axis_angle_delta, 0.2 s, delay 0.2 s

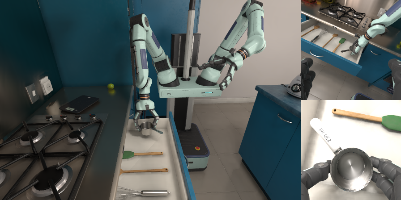R 530 -364 75, 31 4 -95, 12 -99 0, 68, tips 0 -46 176, 15 44 178, -15 45 178. L 504 8 390, 15 -81 -57, -88 -37 30, 152, tips 0 92 177, 15 -91 178, -15 -91 178. Camera 1334 -354 681, -89 2 -46, 3 100 -2

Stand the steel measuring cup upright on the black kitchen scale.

right position: 0.0 0.1 9.3; rotation: 0.02 0.03 -1.00 7.8; gripper: 5.3; thumb: 0.0 1.6 -0.3; index: 0.0 -1.3 -0.2; middle: 0.0 -1.3 -0.2
left position: 0.0 0.0 0.0
